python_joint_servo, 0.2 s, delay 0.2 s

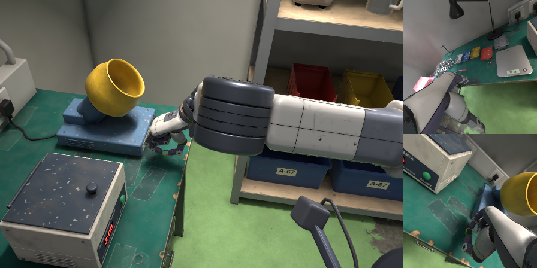R joints 103 14 115 105 127 62 75, 390 -627 40, 0 0 -100, 86 -51 0, 7, tips 18 31 106, 18 62 108, 7 44 64, -10 41 58, -21 41 52. L joints 105 13 -84 105 69 -96 90, 499 -53 260, 0 0 -100, -100 0 0, 96, tips 15 12 123, 21 -106 124, 4 -106 125, -13 -107 122, -28 -104 102. Torso joints 512. Base. Camera 583 -16 672, -33 -68 -66, -92 38 6
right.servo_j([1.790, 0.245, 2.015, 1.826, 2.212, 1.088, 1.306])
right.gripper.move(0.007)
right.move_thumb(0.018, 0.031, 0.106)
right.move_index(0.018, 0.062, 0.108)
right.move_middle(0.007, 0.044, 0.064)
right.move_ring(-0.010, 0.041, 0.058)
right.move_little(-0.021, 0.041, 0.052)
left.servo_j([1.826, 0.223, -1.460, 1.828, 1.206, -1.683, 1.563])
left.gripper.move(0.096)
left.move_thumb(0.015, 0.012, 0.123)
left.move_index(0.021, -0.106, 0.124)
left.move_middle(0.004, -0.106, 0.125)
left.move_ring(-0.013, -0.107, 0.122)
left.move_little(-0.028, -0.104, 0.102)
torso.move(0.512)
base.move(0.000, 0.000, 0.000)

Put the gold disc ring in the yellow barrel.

right.servo_j([1.864, 0.268, 1.916, 1.820, 2.098, 1.130, 1.355])
right.gripper.move(0.000)
right.move_thumb(0.018, 0.032, 0.105)
right.move_index(0.018, 0.058, 0.106)
right.move_middle(0.007, 0.044, 0.065)
right.move_little(-0.021, 0.040, 0.053)
